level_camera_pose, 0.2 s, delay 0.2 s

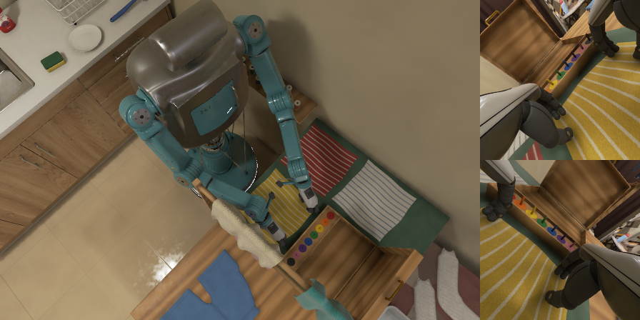R 70 1408 199, 1 100 -1, 65 -1 -76, 34, tips 15 22 124, 21 70 125, 4 71 125. L 202 1409 322, 1 100 -1, -57 2 82, 27, tips 15 -28 123, 21 -68 125, 4 -70 125. Base. Camera 2226, -5 94 35, 100 6 0
R518852300501600499565499424034t500500500i500500500m500500500 L550852330501600499443502582027t500500500i500500500m500500500 B500500500

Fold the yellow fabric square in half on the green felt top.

R518853300501600499565498424034t500501500i500499500m500501500 L551853330501600499443502582035t500506502i500499501m500500501
